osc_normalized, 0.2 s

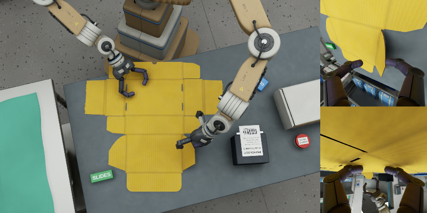R 410 144 6, 31 71 -64, -92 40 0, 46, tips 0 -31 130, 0 32 131. L 555 410 60, 43 -29 -86, -47 74 -48, 49, tips 0 34 133, 0 -31 131. Base. Camera 726 375 1280, -22 -10 -97, -40 92 0

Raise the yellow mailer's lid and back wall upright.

[-0.002, 0.002, 0.001, 0.000, 0.000, 0.000, 0.13, 0.000, 0.000, 0.000, 0.000, 0.000, 0.000, -0.004, 0.018, 0.011, -0.237, -0.076, -0.078, 0.26, 0.000, 0.000, 0.000, 0.000, 0.000, 0.000, 0.000, 0.000, 0.000]
